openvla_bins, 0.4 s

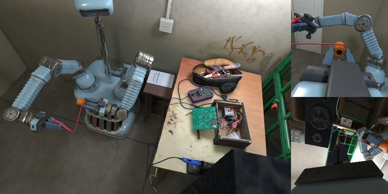R -433 145 951, 97 24 9, 5 -50 86, 8. L -349 35 1089, -97 -25 -8, 16 -80 58, 37. Camera 1729, 4 -58 -82

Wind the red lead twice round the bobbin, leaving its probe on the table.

110 171 180 128 128 128 0 143 85 75 128 129 128 74
